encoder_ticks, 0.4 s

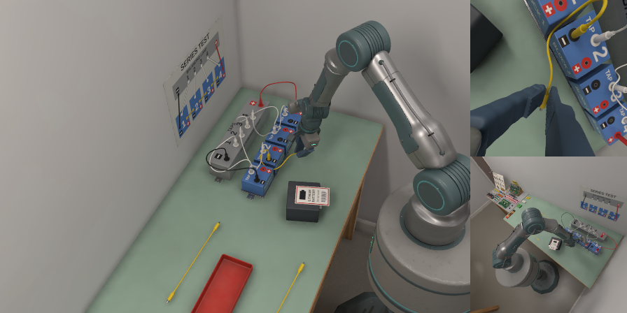R joints 23 51 109 26 10 81, 552 -198 77, 20 -1 -98, 77 -62 16, 7. Torso joints 312. Camera -12 893 1447, 41 -52 -75, -83 -56 -7
2306,2633,3283,2339,2161,2970,7,312

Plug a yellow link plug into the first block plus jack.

2439,2682,3162,2700,2514,2642,5,312
